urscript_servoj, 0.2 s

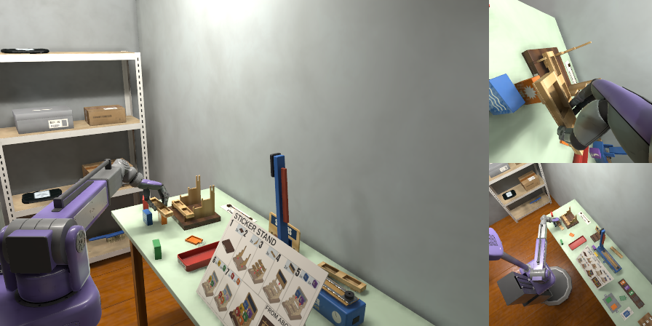R joints -56 87 153 -50 -80 47, 542 458 112, 14 -46 -88, 99 11 10, 30, tips 16 22 122, 20 68 123, 4 67 124, -13 60 119, -28 62 108. Torso joints 616. Base. Camera -24 -949 797, 55 77 -31, 82 -58 1
servoj([-0.9748, 1.5213, 0.153, -0.8712, -1.3927, 0.8231])
rq_move(172)
set_thumb([0.016, 0.022, 0.122])
set_index([0.020, 0.068, 0.123])
set_middle([0.004, 0.067, 0.124])
set_ring([-0.013, 0.060, 0.119])
set_little([-0.028, 0.062, 0.108])
set_torso([0.616])
set_base([0.000, 0.000, 0.0000])

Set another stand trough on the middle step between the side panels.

servoj([-0.9187, 1.5343, 0.198, -0.8700, -1.3772, 0.7812])
rq_move(212)
set_thumb([0.018, 0.047, 0.113])
set_index([0.020, 0.052, 0.119])
set_middle([0.004, 0.057, 0.120])
set_little([-0.028, 0.063, 0.108])
set_base([0.000, 0.000, -0.0001])
